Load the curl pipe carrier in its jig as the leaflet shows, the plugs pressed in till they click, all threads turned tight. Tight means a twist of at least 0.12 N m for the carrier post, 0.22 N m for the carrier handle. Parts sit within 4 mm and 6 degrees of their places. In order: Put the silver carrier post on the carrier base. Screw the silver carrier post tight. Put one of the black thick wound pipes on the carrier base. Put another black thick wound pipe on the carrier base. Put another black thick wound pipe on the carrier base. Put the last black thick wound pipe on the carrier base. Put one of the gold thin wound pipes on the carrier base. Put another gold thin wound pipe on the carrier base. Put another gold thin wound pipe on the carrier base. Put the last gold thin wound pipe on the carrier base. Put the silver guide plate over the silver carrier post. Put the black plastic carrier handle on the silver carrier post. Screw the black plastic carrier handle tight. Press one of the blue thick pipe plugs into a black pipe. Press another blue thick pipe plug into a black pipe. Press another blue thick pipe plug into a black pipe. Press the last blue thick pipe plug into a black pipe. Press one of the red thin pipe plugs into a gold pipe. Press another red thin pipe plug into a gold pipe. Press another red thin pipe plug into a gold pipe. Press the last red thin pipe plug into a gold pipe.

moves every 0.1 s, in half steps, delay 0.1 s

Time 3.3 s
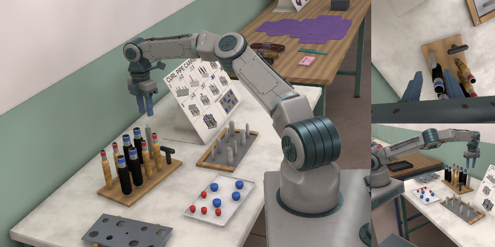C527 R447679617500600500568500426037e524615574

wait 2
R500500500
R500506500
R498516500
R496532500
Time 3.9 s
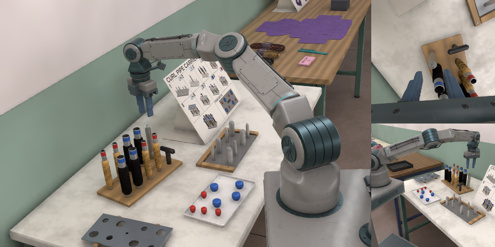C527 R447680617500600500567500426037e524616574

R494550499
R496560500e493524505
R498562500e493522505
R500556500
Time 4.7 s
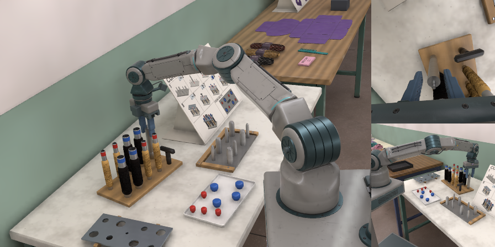C527 R446700617500600500568500426037e523624577

R500506500
hold
R500500500500500500479
hold
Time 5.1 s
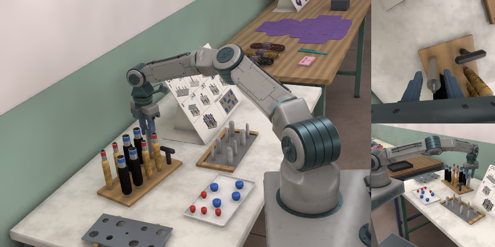C527 R446701617500600500568500426020e523625577

hold
hold
R500500500500500500495
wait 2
R500484500500498500500
R500466500500494500500
R504432500500486500500
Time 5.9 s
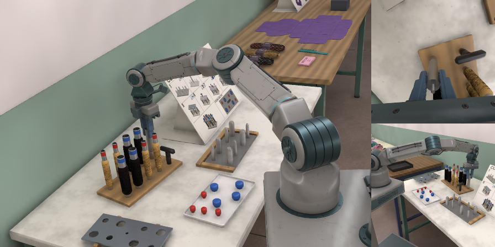C527 R446700617500600500568500427021e522624577

R512404499500480500500
R534394504500474500500
R562404505500468500500
R594440509500468502500
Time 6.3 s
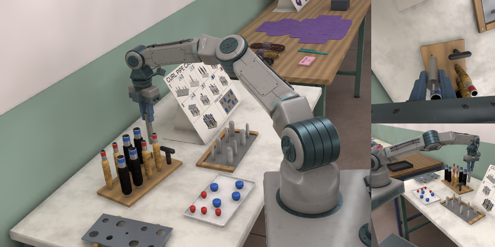C527 R451680618500600500580500439021e530612576

R615474511500470502500
R627498515500472500500
R627504513498474498500e611472501
R625506512498474500500e605476494
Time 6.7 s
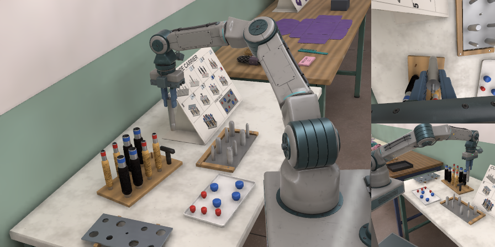C527 R476676621500600500591501458021e555604577

R625506512500474500500
R627510513500474500500
R623516512500474500500
R608538510500472500500
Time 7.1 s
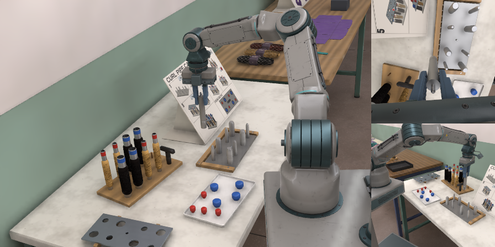C527 R503678623500600500597500477021e578602575

R586560508500472500500
R554570506500476498500
R528566503500482498500
R510548501500488500500
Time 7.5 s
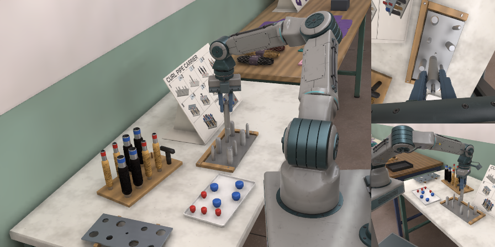C527 R519691625500600500600500496021e588609575

R504528498500492500500
R500510500
R498502500
hold
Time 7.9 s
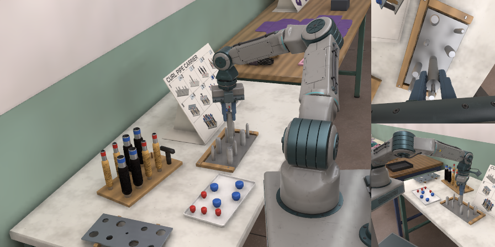C527 R519696625500600500600500501021e588611576

hold
hold
hold
R500504496
R501512494
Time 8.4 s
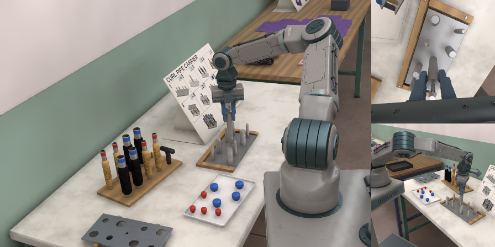C527 R519697625500600500600500501021e588611576

R500514496
R500512500
R500510500
R500510500
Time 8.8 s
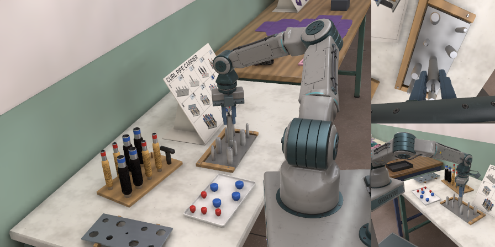C527 R519700625500600500600500501021e588612577

R500510500
R500508500
hold
hold
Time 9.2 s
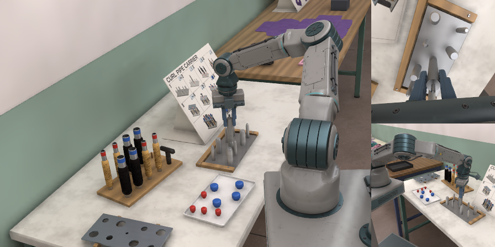C527 R519702625500600500600500501021e588613577

R500502498500546500500
R500502498500594500500
R498502500500612500500
R498502500500612500500e475468493
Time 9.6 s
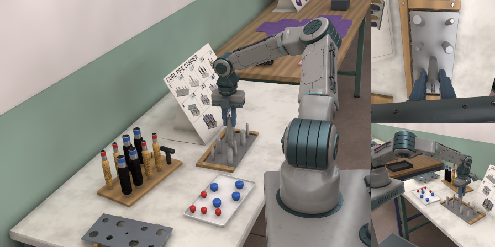C527 R520702625500600500586500449021e586610576

R498502500500612500500
R498502500500612500500
R498502500500612500500
R498502500500612500500
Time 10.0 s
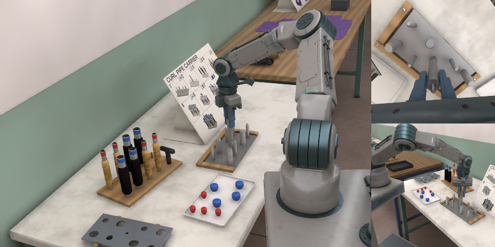C527 R520702625500600500520500402021e581603575

R496502500500612500500
R496502500500614500500e482488498
R498502502500614500500e496502502
R498502502500612500500e496502502
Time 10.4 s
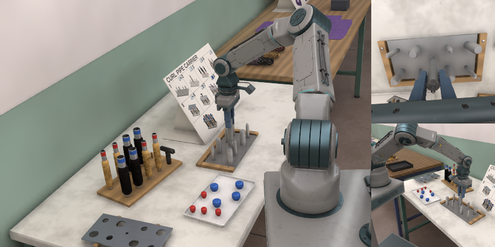C527 R520702625500600500440500420021e578600573

R498502502500612500500e496500502
R498502502500612500500e498502504
R498502502500612500500e500504504
R498502502500612500500e500504502
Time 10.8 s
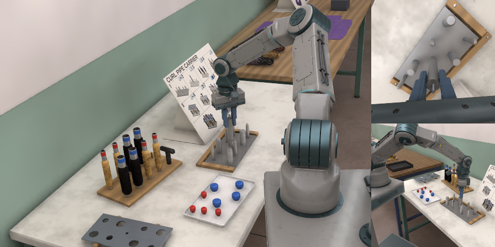C527 R520702624500600500402500480021e577600573

R498502502500612500500e500506502
R498502502500612500500e496502502
R498502502500614500500e498502502
R498502502500614500500e502506504
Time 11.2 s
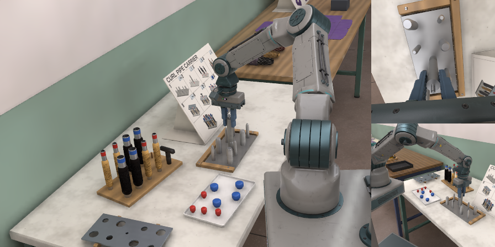C527 R519702625500600500419500559021e577600573

R500502502500612500500e498502502
R500502502500612500500e496498500
R500502500500612500500e492496499
R500502500500610500500
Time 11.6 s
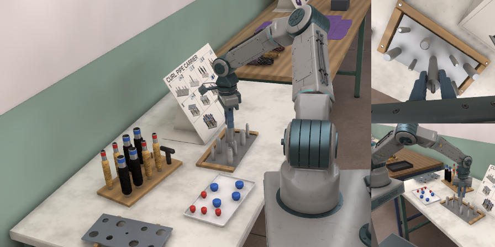C527 R519702625500600500500500600021e576599573

R498502500500592500500
R498502500500570500500
R498504498498560500500e451468486
R498502498498550502500e430458480
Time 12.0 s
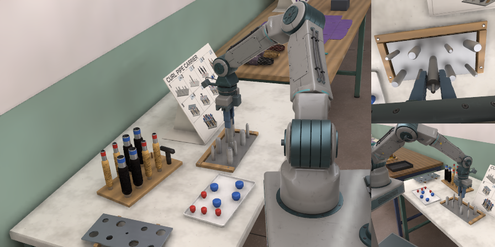C527 R520702625500600500556500583021e570594571

R498500500498528500500
hold
hold
R500498500500500500500
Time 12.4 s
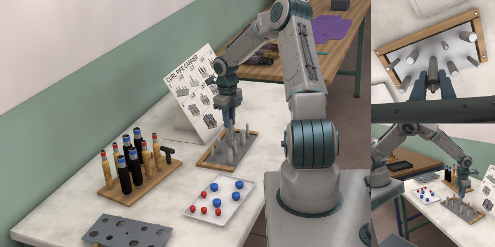C527 R520702625500600500566500575021e564591569

hold
hold
hold
R500500500500500500511
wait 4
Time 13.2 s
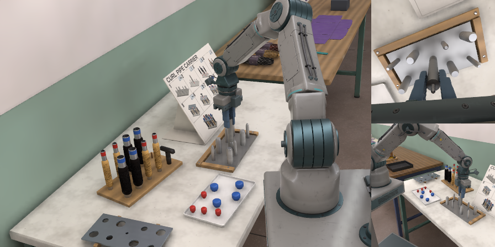C527 R520702625500600500566500575023e564591569

hold
R500500500500490500500
R500502498498450500500e529518511
R500502498498406502500e554536520
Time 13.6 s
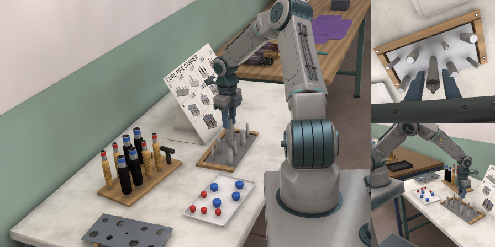C527 R519702625500600499553500585032e566592570

R502502502500384502500e564544521
R502500502500380500500
R500498500500380500500
R500500500500380500500
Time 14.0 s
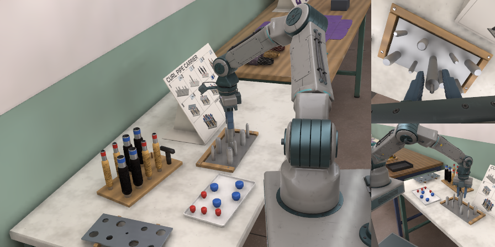C527 R519702625500600499469501595032e577600574

R502500498500380500500
R500500500500380500500
R500500500500380500500
R500500500500380500500
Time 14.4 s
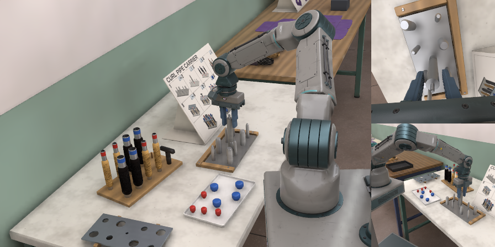C527 R519702625501600500407501535032e583606576

R502500500498380500500
R500500500498378500500
R500502500500378500500
R500502500500380500500
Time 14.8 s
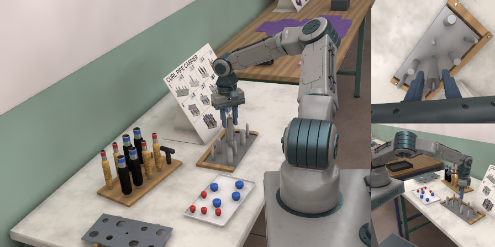C527 R520702625501600500409501459032e586611577

R500500500500380500500
R500500500500380500500
R500500500500380500500
R500500500500380500500e504506500
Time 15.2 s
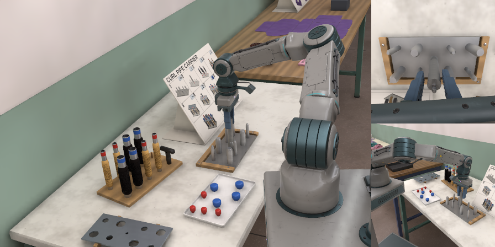C527 R520702625500600501486501401032e590618578

R498500500500380500500e500496498
R500500498500378500500
R500500498500378500500e506508501
R500500500500380500500e496490498
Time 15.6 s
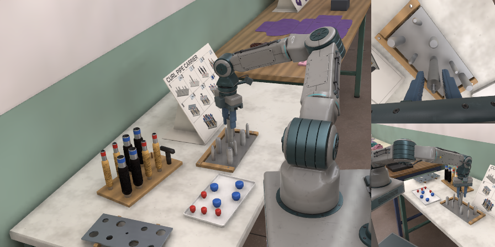C527 R520702625499600501569501428032e591619578

R498498500500380500500
R500500500500380500500e498496500
R502500500500380500500
R500498500500378500500
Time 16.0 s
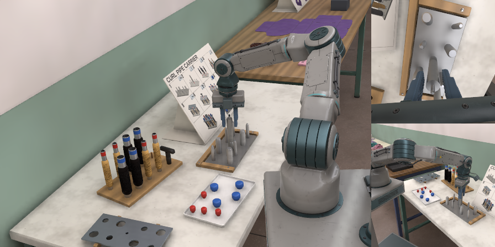C527 R520702625499600500600501497032e591618578

R498500498498378500500
R502500500500388500500
R502502500500430500500
R500500500500474500500
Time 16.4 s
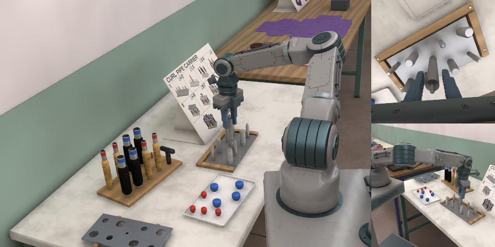C527 R520702625500600500567500574032e593623579

hold
hold
R500500500500500500485
hold
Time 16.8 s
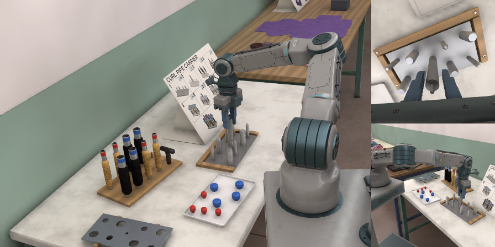C527 R519702625500600499566501575029e592623579

hold
hold
R502500500500508500500
R502500500500548500495
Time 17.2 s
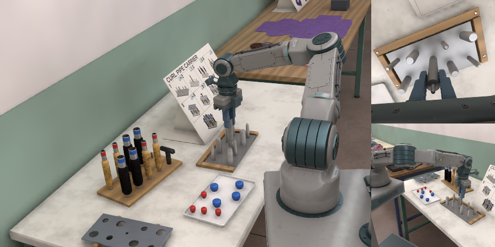C527 R519702625500600500566500575021e592623579

R500500500500590500500
R500500500500608500500
R500500500500612500500
R500500500500612500500
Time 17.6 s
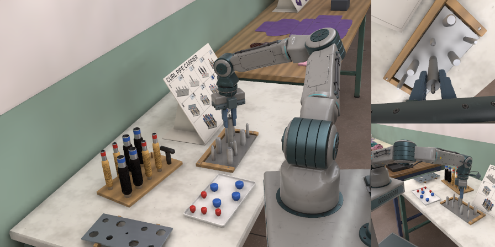C527 R519702625500600500598500520021e591619578

R500500500500612500500
R500500500502612500500
R500500500502614500500
R500500502500614500500e479466492
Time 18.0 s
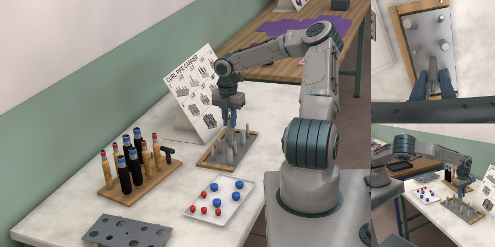C527 R520702625499600500581501441021e588614577

R500498502500612500500
R500498502502612498500
R500498502502612498500
R500498502500612498500
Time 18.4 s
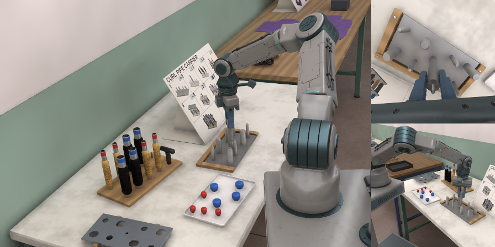C527 R520702625500600500500500400021e583606575

R498498502500612498500
R498498502500612498500
R498498502500612498500e480484496
R500498502500614498500e488490497
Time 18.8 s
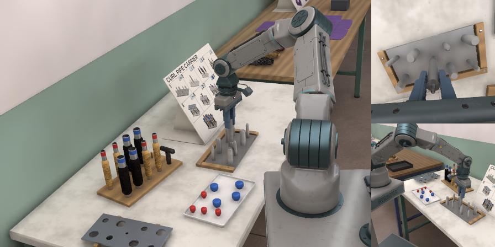C527 R520702625500600500426500433021e578601574

R500498502500614498500e492496499
R500498502500612498500e496500502
R500498502500612498500e494498501
R500498502500612498500e498502502
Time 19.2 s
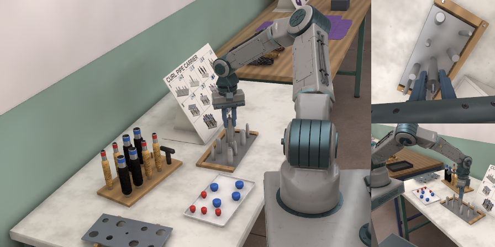C527 R520702625500600500401500511021e577600574

R500498502500612498500e496500500
R500498502500612498500e496502502
R500498502498614498500e502506502
R500498502498614498500e500502502
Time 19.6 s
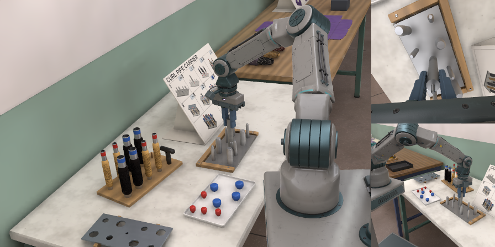C527 R520702625500600500441500581021e578601574

R500498502498612500500e498500502
R500498500498612500500
R500498500498610500500
R500498500498592500500
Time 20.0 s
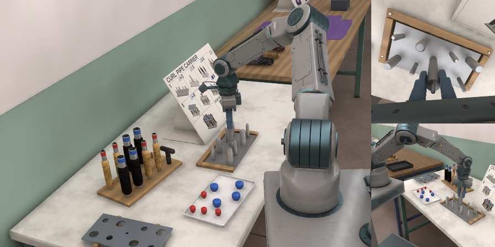C527 R520702625500600500520500598021e575598573

R498498500498574500500
R498500498498566500500e449470486
R498498498498550500500e434462480
R498498500498524500500
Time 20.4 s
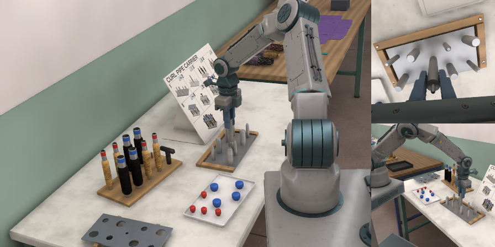C527 R520702625499600500564500577021e565592570

hold
hold
R498498500498498500511
hold
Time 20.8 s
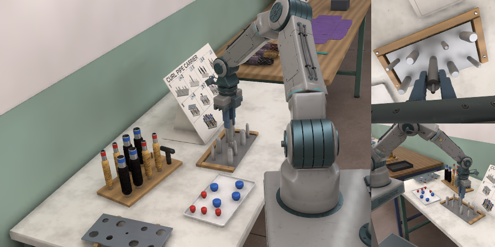C527 R520702625500600500566500575032e564591569

hold
hold
R500500498500492500500
R500500498500450500500e527514507
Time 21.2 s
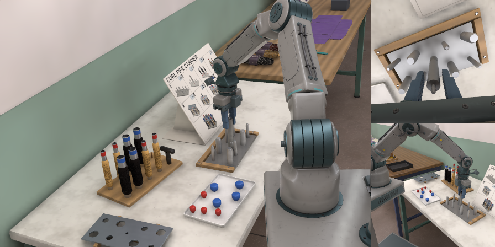C527 R519702625500600499564501577032e564591570

R502500498500406500500e556534519
R504500502500384500500
R502500502500380502500e562550521
R498500500500380500500
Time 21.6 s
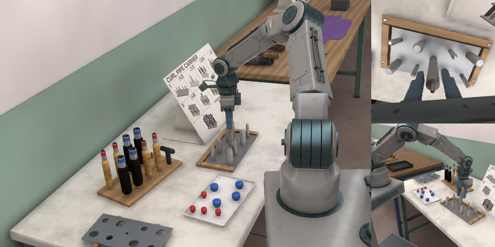C527 R520702625500600499502501600032e572596572

R504500500500380500500e541540513
R500500500500380500500
R500500500500380500500
R500500500500380500500
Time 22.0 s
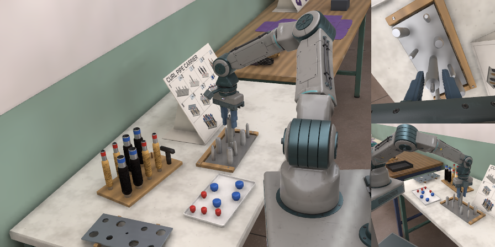C527 R520702625501600500417501555032e583607576

R500500500498380500500e515522506
R500500500498380500500
R500500500500380500500
R500500500500380500500
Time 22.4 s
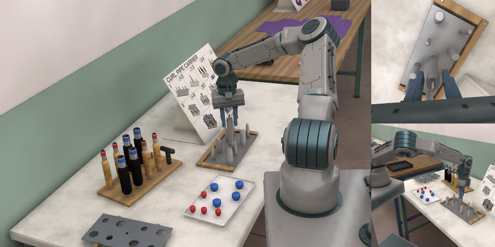C527 R519702625501600500402501480032e586611577

R500500500500380500500
R500500500500380500500
R500500500500378500500
R500500498500378500500e504508502
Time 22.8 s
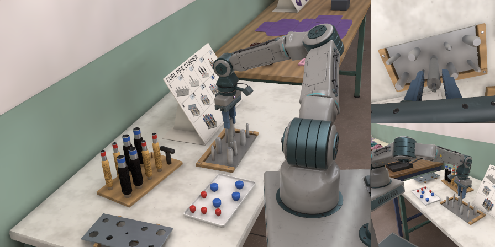C527 R520702625500600501454501411032e589616578

R498500500500380500500
R500500500500380500500e502502500
R500500500500380500500e500496498
R500500500500378500500
